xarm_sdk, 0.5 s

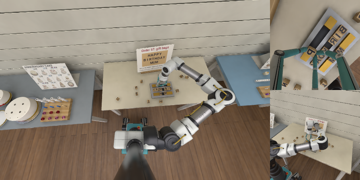R 500 -240 62, -4 1 -100, -98 -21 4, 22, tips 0 -34 200, 8 5 200, -8 5 200. Base. Camera 114 -8 921, 36 1 -93, 1 -100 -1
arm.set_servo_cartesian([499.8, -239.7, 62.4, 178.0, 0.8, -78.0])
arm.set_gripper_position(108)
arm.move_thumb(0.0, -34.3, 200.2)
arm.move_index(7.9, 4.7, 199.9)
arm.move_middle(-7.7, 4.7, 199.8)
base.move(0.0, 0.0, 0.0)

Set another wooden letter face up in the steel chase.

arm.set_servo_cartesian([501.9, -251.9, 61.4, 177.8, 0.5, -84.1])
arm.set_gripper_position(36)
arm.move_thumb(0.0, -27.8, 199.0)
arm.move_index(6.0, 0.2, 198.4)
arm.move_middle(-5.7, 0.1, 198.3)
